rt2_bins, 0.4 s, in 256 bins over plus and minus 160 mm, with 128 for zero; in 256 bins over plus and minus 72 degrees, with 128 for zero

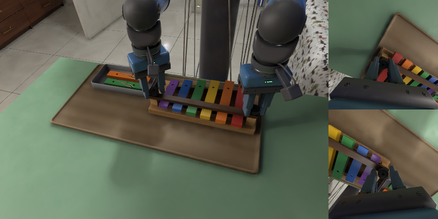R 475 -197 85, 0 0 -100, 50 -87 0, 36. L 527 67 85, 0 0 -100, 15 -99 0, 27. Base. Camera 938 -67 515, -67 -15 -73, -14 99 -8

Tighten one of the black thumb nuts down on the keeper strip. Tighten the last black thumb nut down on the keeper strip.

0 128 128 128 128 127 199 164 128 127 128 128 128 199 145 128 128 128
